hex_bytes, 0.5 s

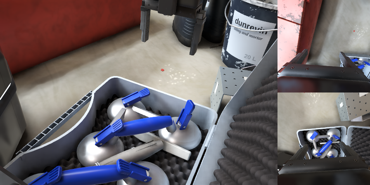R 79 247 517, 0 100 0, 88 0 -47, 110. L -182 163 871, 0 100 0, 88 0 -47, 110. Camera 508, 3 61 79, 100 -4 0

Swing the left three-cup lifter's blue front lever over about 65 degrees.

6787E99258067F666C5D17FD7F9805800800800000
